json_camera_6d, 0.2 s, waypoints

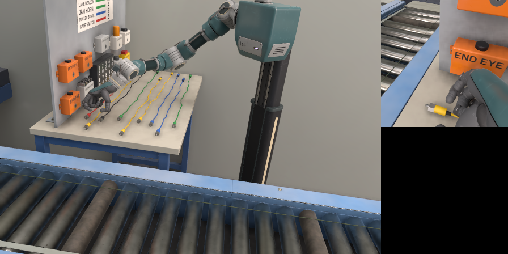R -384 -58 1369, -10 99 -12, -99 -9 6, 20, tips 17 22 107, 17 70 108, 6 43 75, -10 40 66, -21 39 60. Base. Camera 1486, 9 -90 -43
{"arm": {"position": [-0.384, -0.058, 1.369], "rotation": [-0.051, -0.131, -0.990, -0.993, -0.095, 0.064], "gripper": 0.020, "thumb": [0.017, 0.022, 0.107], "index": [0.017, 0.070, 0.108], "middle": [0.006, 0.043, 0.075], "ring": [-0.010, 0.040, 0.066], "little": [-0.021, 0.039, 0.060]}, "base": [0.000, 0.000, 0.000]}

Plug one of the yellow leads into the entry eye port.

{"arm": {"position": [-0.403, -0.036, 1.380], "rotation": [-0.045, -0.145, -0.988, -0.991, -0.117, 0.063], "gripper": 0.018, "thumb": [0.017, 0.022, 0.106], "index": [0.018, 0.067, 0.107], "middle": [0.006, 0.043, 0.075], "ring": [-0.010, 0.040, 0.066], "little": [-0.021, 0.039, 0.059]}, "base": [0.000, 0.000, 0.000]}
